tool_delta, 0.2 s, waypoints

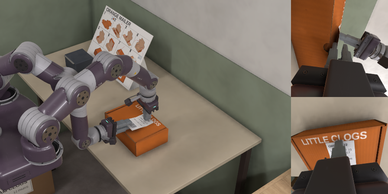R 9 1259 1543, -1 99 17, 57 14 -81, 0. L -74 1253 1488, 80 14 58, 11 -99 8, 14. Base. Camera 1349, 0 60 80, 100 0 0

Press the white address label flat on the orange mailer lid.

R500500503 L501499478501493500500 B500500500
